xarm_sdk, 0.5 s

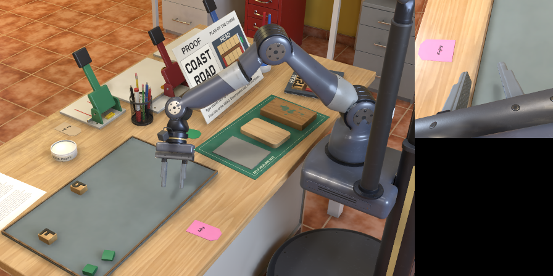R 427 481 76, -28 56 -78, 91 42 -2, 43. Base. Camera -409 1562 1189, 45 -69 -57, -83 -55 0
arm.set_servo_cartesian([427.3, 481.2, 76.0, -178.4, -38.7, 113.8])
arm.set_gripper_position(332)
base.move(0.0, 0.0, 0.0)

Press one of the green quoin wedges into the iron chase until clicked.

arm.set_servo_cartesian([441.3, 609.2, 64.7, -179.9, -44.2, 115.7])
